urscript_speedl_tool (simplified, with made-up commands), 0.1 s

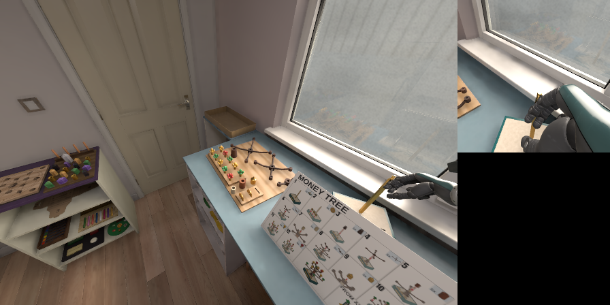R 531 410 316, -40 86 31, 58 -2 82, 17, tips 15 31 124, 24 63 126, 6 63 125, -10 40 66, -21 39 59. Base. Head 19 38. Camera 1551, 0 61 79, 100 0 0

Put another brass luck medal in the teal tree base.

speedl(in_tool([0.161, -0.024, -0.138, -0.03, -0.10, 0.10]), a=5)
rq_move(174)
set_thumb([0.000, 0.000, 0.000])
set_index([0.000, 0.000, 0.000])
set_middle([0.000, 0.000, 0.000])
set_ring([0.000, 0.000, 0.000])
set_little([0.000, 0.000, 0.000])
set_base([0.000, 0.000, 0.00])
set_head([0.00, 0.00])
